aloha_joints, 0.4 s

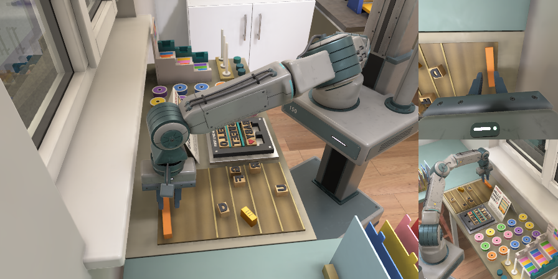R joints -35 67 -59 61 53 72 97, 731 105 53, 8 -5 -100, 92 -38 9, 25. Torso joints 454. Base. Camera 883 545 633, -39 -65 -65, -85 53 -2
[-0.611, 1.164, -1.034, 1.065, 0.918, 1.259, 1.701, 0.23, 0.454, 0.000, 0.000, 0.000]

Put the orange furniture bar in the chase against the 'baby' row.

[-0.598, 1.173, -1.028, 1.038, 0.924, 1.258, 1.710, 0.23, 0.454, 0.000, 0.000, 0.000]
